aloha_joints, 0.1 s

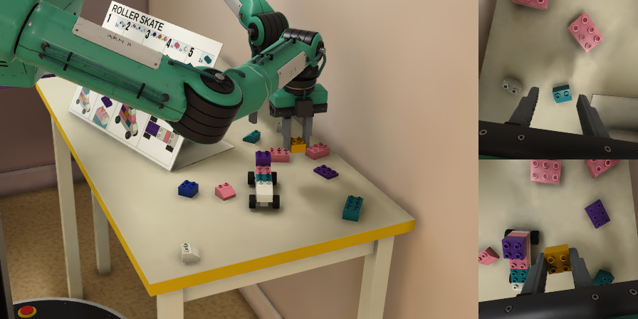R joints 66 -2 -82 70 63 -89 -40, 587 125 100, 2 0 -100, 94 34 2, 30. L joints 73 58 -100 108 -107 70 8, 507 317 73, -1 1 -100, -72 -70 0, 54. Torso joints 687. Base. Camera 585 -1294 799, -7 88 -47, 100 10 3
[1.268, 1.020, -1.743, 1.889, -1.869, 1.230, 0.133, 0.49, 1.144, -0.028, -1.431, 1.218, 1.098, -1.546, -0.701, 0.28, 0.687, 0.000, 0.000, 0.000]

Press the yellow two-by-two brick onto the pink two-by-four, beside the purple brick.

[1.268, 1.021, -1.743, 1.888, -1.869, 1.229, 0.133, 0.49, 1.111, 0.072, -1.412, 1.442, 1.088, -1.617, -0.487, 0.19, 0.687, 0.000, 0.000, 0.000]
